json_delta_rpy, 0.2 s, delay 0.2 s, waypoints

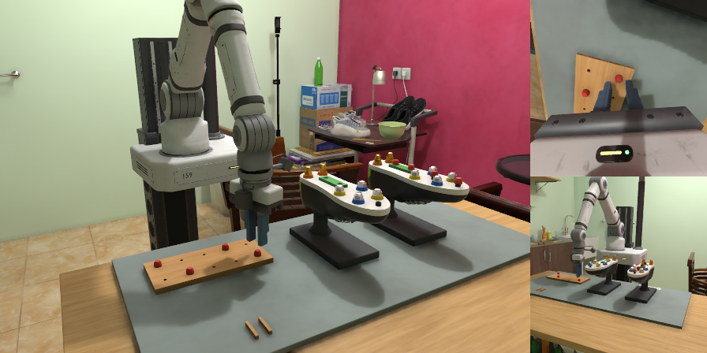R 560 -39 67, -1 1 -100, 96 27 -1, 23. Base. Camera 1236 -423 445, -82 49 -30, 52 85 -2

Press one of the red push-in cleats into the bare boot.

{"arm": {"position": {"x": 0.3, "y": 0.0, "z": -1.5}, "rotation": {"roll": -0.3, "pitch": -0.2, "yaw": -0.2}}, "base": {"forward": -0.2, "left": 0.0, "turn_left": 0.0}}
